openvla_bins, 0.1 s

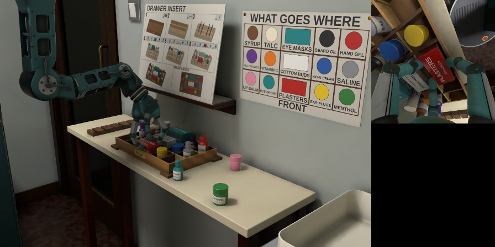R -119 61 1306, 10 92 38, -94 -4 35, 50, tips 0 -32 151, 33 19 152, -26 15 151. Base. Camera 1335, -1 -95 -31

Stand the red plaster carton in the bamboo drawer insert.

128 128 128 128 128 128 134 128 123 128 134 131 128 123 131 128 128 128 128
